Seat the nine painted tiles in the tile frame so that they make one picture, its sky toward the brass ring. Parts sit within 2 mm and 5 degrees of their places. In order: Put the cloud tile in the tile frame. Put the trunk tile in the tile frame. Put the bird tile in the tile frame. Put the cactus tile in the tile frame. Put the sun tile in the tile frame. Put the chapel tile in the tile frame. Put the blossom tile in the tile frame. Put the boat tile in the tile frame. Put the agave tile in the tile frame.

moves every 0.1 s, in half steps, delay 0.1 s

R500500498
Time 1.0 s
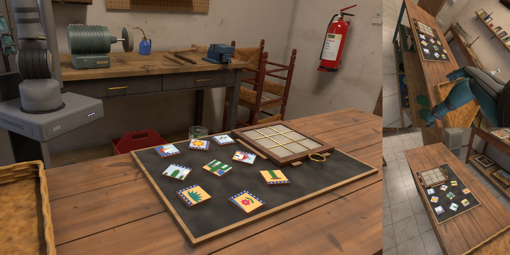C524 R393527409500600500588500453081t513490603i518589604m503590605e365489496

B501501499
B504505496
B509511493
B514518489
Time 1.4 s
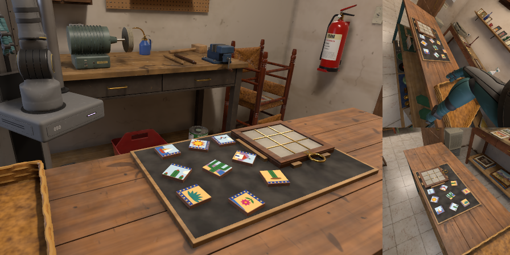C524 R394527409500600500588500452081t513490603i518589604m503590605e367489497

R506500501 B518523485
B522528482
B526532479
B530537475
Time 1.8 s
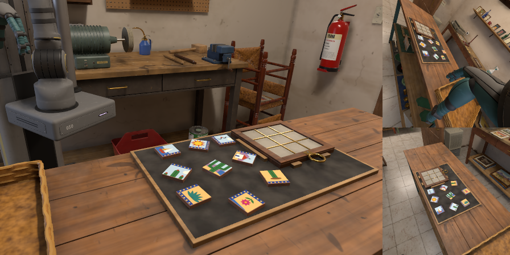C524 R402527413500600500585500448081t513490603i518589604m503590605e380489502

B533542472
B537546470
B540549468
B543551465
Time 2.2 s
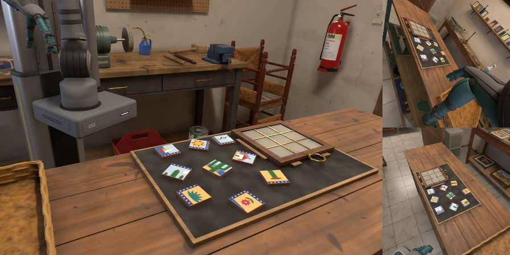C524 R417527419500600500581500441081t513490603i518589604m503590605e402489509

B544554463
B546556462
B547558462
B548559461
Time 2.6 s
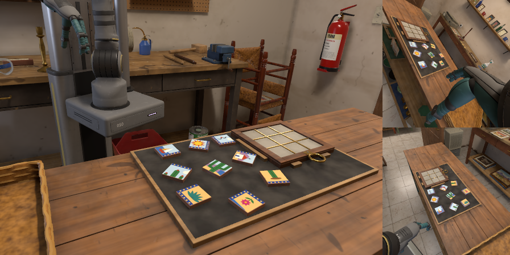C524 R436527424500600500574500432081t513490603i518589604m503590605e431489515

B549559461
B549558461
B548557461
B546556462
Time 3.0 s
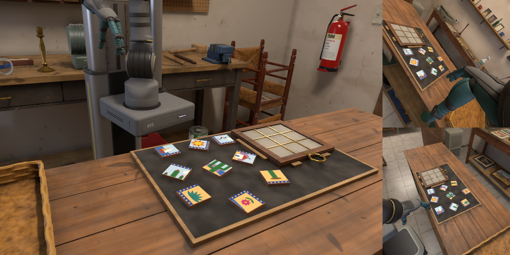C524 R456527426500600500566500424081t513490603i518589604m503590605e461489517

B545555463
B543552465
B540549467
B537546470
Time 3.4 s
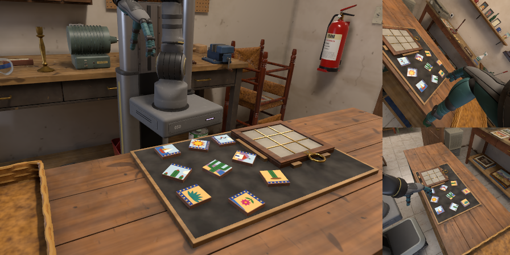C524 R474527427500600500557500418081t513490603i518589604m503590605e489489517

B534542472
B531538475
B527533478
B522528481
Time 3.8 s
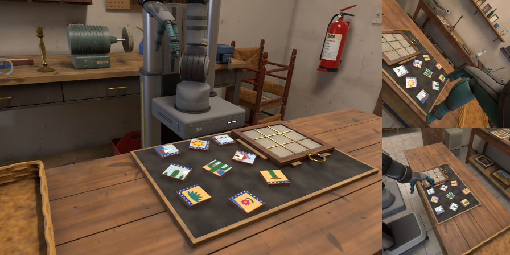C524 R488527426500600500551500414081t513490603i518589604m503590605e509489515

B518523484
B514518488
B510512492
B505506496
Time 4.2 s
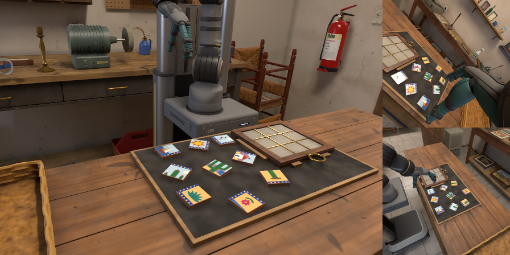C524 R494527425500600500548500412081t513490603i518589604m503590605e519489513

hold
hold
hold
hold
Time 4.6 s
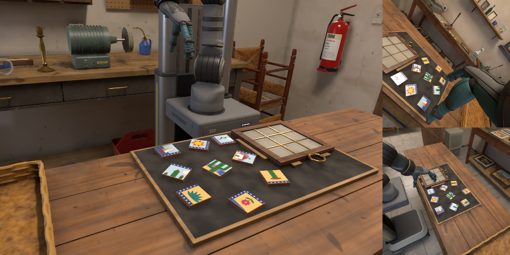C524 R494527425500600500548500412081t513490603i518589604m503590605e519489513

R500502498
R500512498e500512500
R500528498e500528500
R500546498e500544500
R500554498e500552500
R500554498e500554500
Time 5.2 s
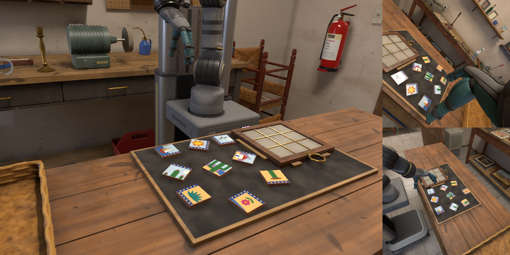C524 R494533425500600500548500412081t513490603i518589604m503590605e519495513

R500542498e500548500
hold
hold
hold
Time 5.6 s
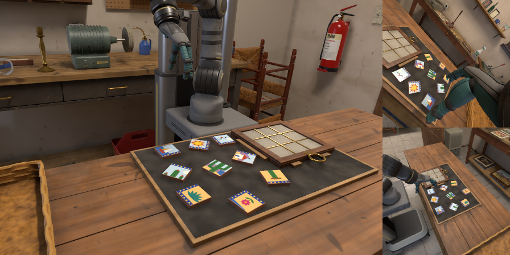C524 R494539425500600500548500412081t513490603i518589604m503590605e519501513

R500502498
R500512488500494500500t500506501i500494501m500494500
R501522474500488500500t500511501i500489501m500489500
R502542449500478500500t500510502i500494501m500495500
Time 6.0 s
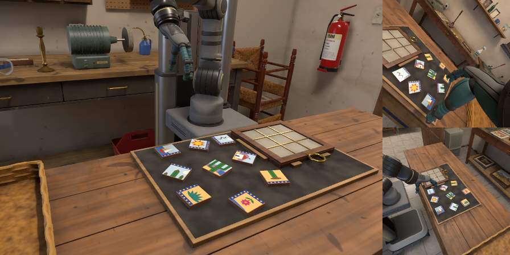C524 R494540424500600500549500413080t513493604i518585605m503586605e519501511

R502562427500468500500t500502500i500499500
R502582405500458500500t500502500i500498500m500497500
R501594390500452500500t500510501i500492501m500495500
R502600382500450500500t500500499i500499500m500498500
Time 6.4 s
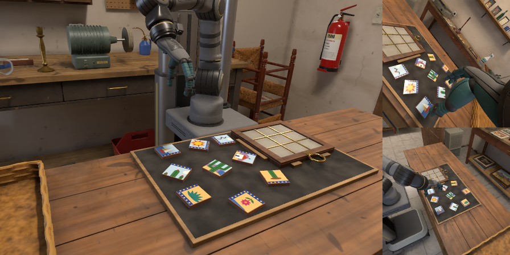C524 R494550412500600500565500424068t513500605i518579606m503581605e514503493

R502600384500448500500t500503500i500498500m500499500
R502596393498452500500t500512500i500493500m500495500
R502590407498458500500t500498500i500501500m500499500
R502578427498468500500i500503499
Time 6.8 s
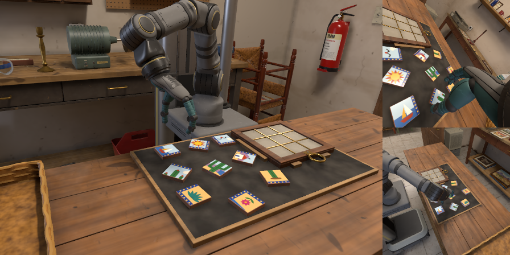C524 R495567393500600501585500447054t513508605i518573606m503577605e507515470

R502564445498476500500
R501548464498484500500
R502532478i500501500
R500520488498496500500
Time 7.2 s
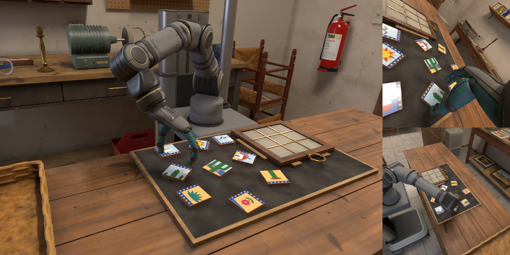C524 R495578384500600501591500459064t513501605i518578605m503578605e504524460

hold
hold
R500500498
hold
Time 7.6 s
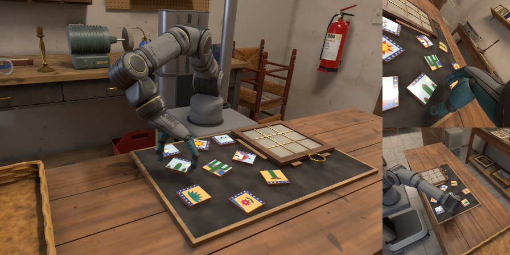C524 R495580382500600500592499460065t513501605i518578605m503578605e504525460

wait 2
R501498506
R501498515500498500500
R503496525
R506496532
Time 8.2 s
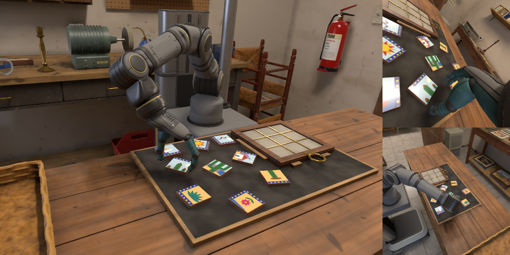C524 R495580384500600500592499461065t513501605i518578605m503578605e504523461

R506498532
R507500528502498502500
R504502519
R504500511
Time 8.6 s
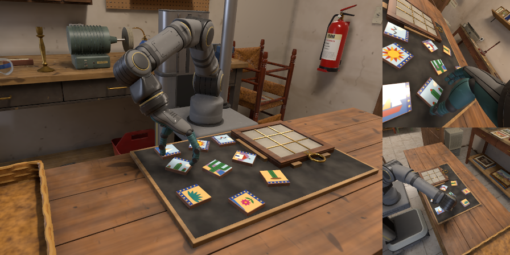C524 R496579389500600500592500461065t513501605i518578605m503578605e506519465

R501500504
hold
R500500500
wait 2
R500502500
R502506500
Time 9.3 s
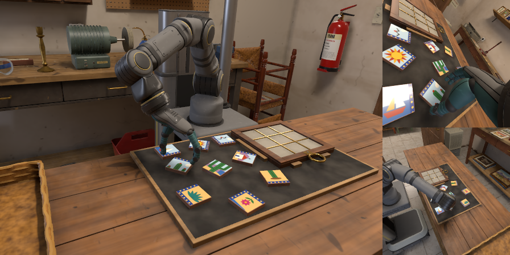C524 R496580390500600500592501462065t513501605i518578605m503578605e506519465

R502512500
R502514498
R500514498500500498500
R500514498
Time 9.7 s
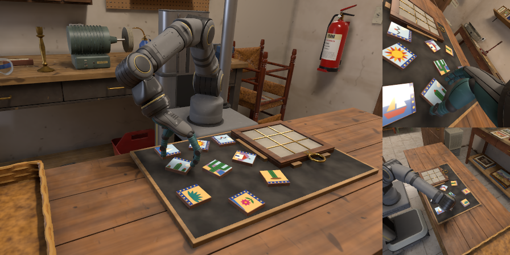C524 R496582390500600500592500462065t513501605i518578605m503578605e506519465

R500514500
R502514500
R502512500
R502510500
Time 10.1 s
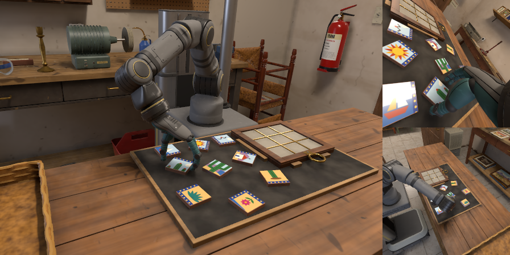C524 R496584390500600501592500462065t513501605i518578605m503578605e505520464

R500508498
R500508498
R500508498
R500508500
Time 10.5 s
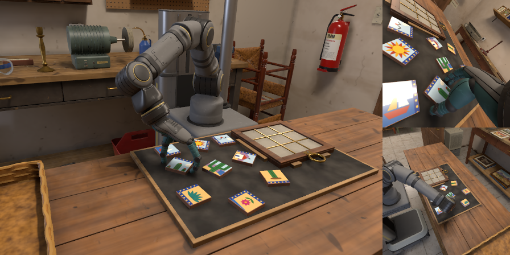C524 R496586390500600500592500462065t513501605i518578605m503578605e505520464

R502508500
R500508500
R500510500
R500500500m500501500
hold
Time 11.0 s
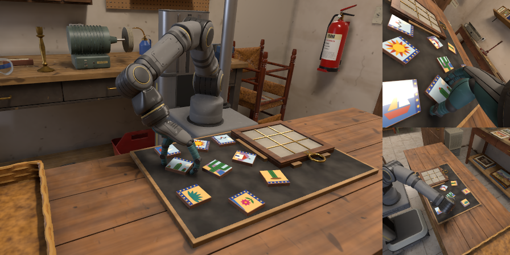C524 R497586390501600500592500462065t513501605i518578605m503578605e505520464

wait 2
Rm500501501
hold
Rt500503500i500495500m500495501
Rt500509500i500489500m500490500
Rt500501500i500499500m500499500
Rt500505500i500497500m500497499
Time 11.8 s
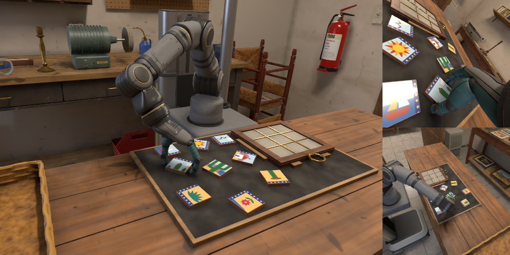C524 R497586390501600500592499462054t513506605i518571605m503574606e505520464

Rt500510500i500495500m500495500
Ri500492500m500494500
Rt501510500
Rt501510499i500493500m500496500
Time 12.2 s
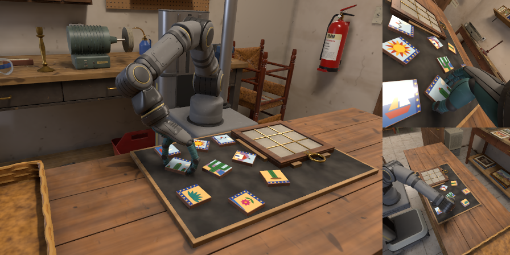C524 R496586390500600500592500462049t512508605i518569606m503571605e505520464

R502494498
R502482500t501510499m500496499
R506468501498506500500i499492499
R517454505498514500500
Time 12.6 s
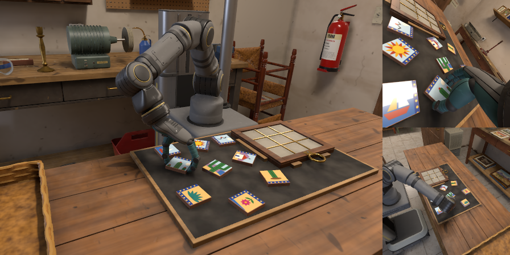C524 R497584390500600500592500461048t513509605i518569606m503570605e505519465

R538450513498532500500
R563450522498550502500
R586462531496572501500
R607478539495588503500
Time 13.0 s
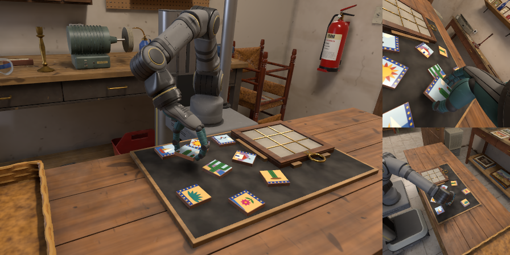C524 R506576393500600498579499439048t513509605i517569605m503569605e513509477

R610492542495592503500
R600498540495584503500
R587498533496574501500
R578498527496566501500t500511499
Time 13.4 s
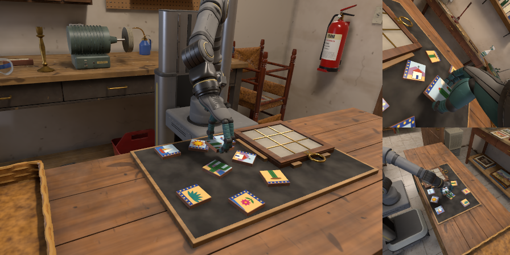C524 R523575400496600497539499408048t513509605i517569605m503569605e520502497

R575498523498560502500
R573498522498558502500
R571498522497558504500
R575498523497564504500
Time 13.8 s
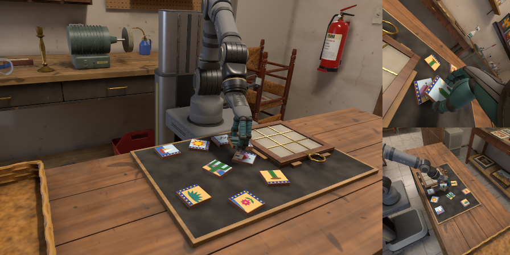C524 R536575404494600498506498400048t512509605i517569605m503569605e521501503

R586498527497574506500
R598498529497586506500
R612498534497596506500
R615498536497600506500
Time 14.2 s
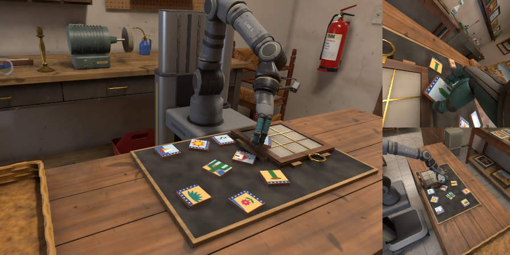C524 R551575409491600501460497408048t512509605i517569605m503569605e526502497

R611502536499594506500
R596506533501582506500
R574512527503566505500
R555514519504548503500
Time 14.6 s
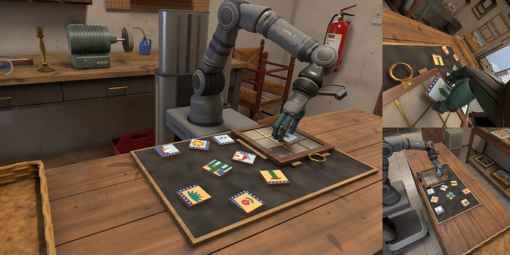C524 R569576415489599505421494439048t512509605i517569605m503569605e538509482

R536514513502532500500
R521510506500520500500
R509508504
hold
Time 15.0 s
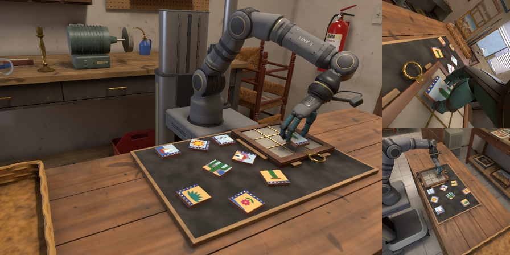C524 R574578417489599507412494452048t512509605i517569605m503569605e543513478

R500502500502502500500
hold
hold
hold
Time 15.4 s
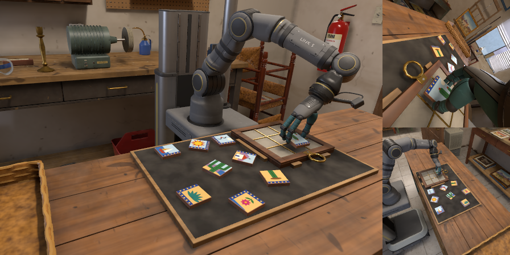C524 R574578417489599508412494453048t512509605i517569605m503569605e543513478

hold
hold
R498498498
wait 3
R498506498494500497500
R498514498493498497500
R498518498493498497500
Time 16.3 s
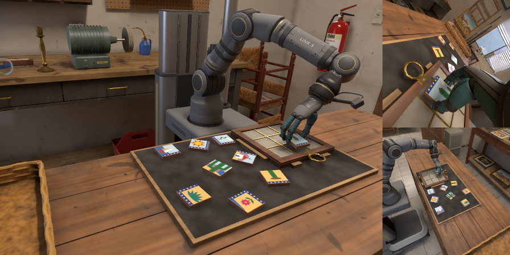C524 R574579417490599506412494453048t512509605i517569605m503569605e543513478

R498516498
R502510500
R506506501
R504504501500500492500
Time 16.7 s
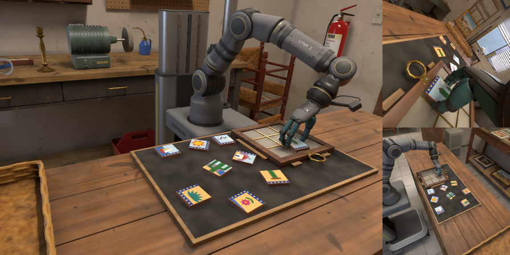C524 R574581417491600504412494452048t512509605i517569605m503569605e543513478

R500504498498500487500
R497502495498500487500
R499500494
R499500494
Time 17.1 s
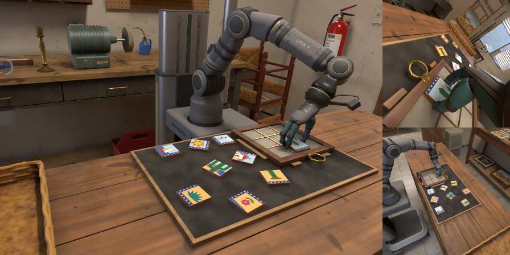C524 R575582416497600504412499452048t512509605i517569605m503569605e542512479

hold
hold
hold
R498500498502500500500t501508499i501495499m500498500
R498500498504500501500t500503500i500498500m500499500
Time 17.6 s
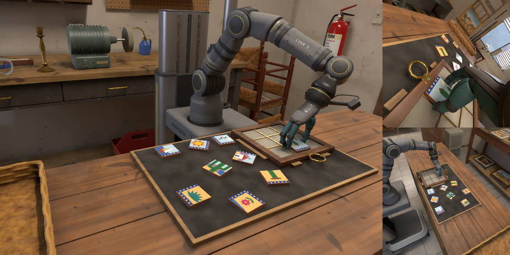C524 R575582416497600504412499452048t512509605i517569605m503569605e542512479

Rt500499500i500501500m500501500
Rt500499500i500502500m500502500
R500496498t500499500i500502500m500502500
R500492498t500498500i500503500m500503500
